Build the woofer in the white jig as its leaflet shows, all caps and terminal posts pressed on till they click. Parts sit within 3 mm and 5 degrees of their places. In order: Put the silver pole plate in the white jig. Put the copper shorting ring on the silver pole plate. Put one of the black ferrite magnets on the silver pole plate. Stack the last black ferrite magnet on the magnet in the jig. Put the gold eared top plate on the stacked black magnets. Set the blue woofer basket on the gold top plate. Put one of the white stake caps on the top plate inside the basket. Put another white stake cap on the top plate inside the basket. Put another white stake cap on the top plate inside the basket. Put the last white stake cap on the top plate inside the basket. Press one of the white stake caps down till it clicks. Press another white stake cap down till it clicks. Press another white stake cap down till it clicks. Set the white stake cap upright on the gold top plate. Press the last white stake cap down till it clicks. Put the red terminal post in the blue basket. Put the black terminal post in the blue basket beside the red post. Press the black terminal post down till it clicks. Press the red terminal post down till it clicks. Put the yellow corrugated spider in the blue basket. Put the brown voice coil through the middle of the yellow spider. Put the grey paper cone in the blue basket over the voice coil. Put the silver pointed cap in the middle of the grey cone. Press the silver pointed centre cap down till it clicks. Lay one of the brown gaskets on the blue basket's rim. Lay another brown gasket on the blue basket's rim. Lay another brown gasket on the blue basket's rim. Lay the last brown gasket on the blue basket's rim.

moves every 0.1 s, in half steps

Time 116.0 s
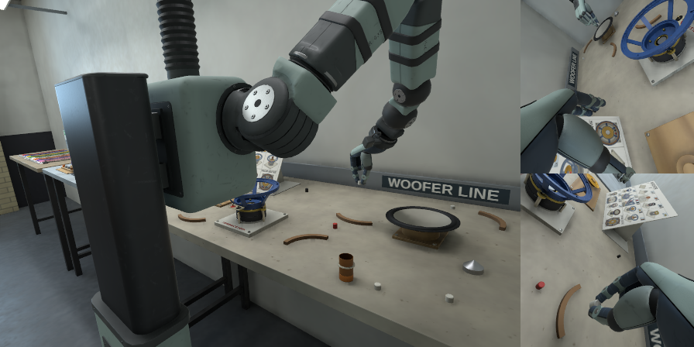C514 R559554442498600504456495590001t514530605i515548606m505538553r492536547e558455374 L466545522500600500408500540080t513518600i517407603m503403601r489403598e387489502

R414486532500462500500
R414486532500460500500
R414488532500460500500
R414490532499460502500
R416490533499462502500
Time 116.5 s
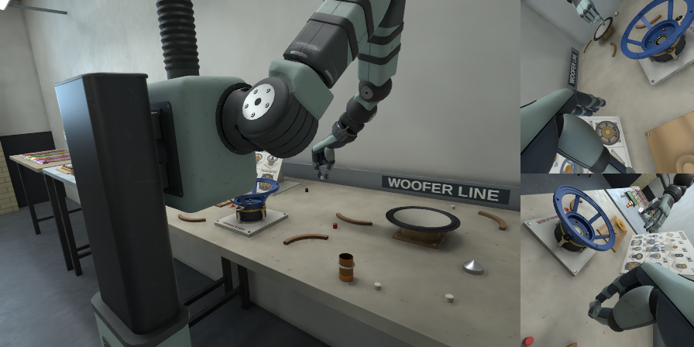C514 R536551451497600503427496568001t514530605i515548606m505538553r492536547e552452387 L466545523500600500408500540080t513518600i517407603m503403601r489403598e387489502

R416490533502462501500
R414492532502460501500
R414494532500460500500
R414494532500460500500
R414496532500462500500t504515495r500501500
